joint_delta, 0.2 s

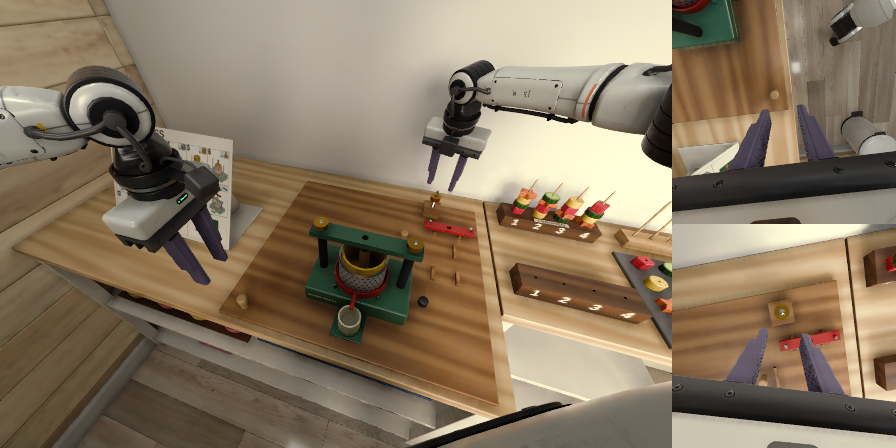R joints 106 41 -120 58 -81 75 65, 616 -430 160, 13 -17 -98, -77 -64 1, 46. L joints 102 35 -94 103 -80 91 -52, 440 130 204, -1 0 -100, -86 50 0, 39. Torso joints 378. Base. Head -14 45. Camera 149 -20 550, 69 -17 -71, -24 -97 0

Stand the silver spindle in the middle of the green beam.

R457483513425498457393500 L500499500499501501498500 B500500500 E501500
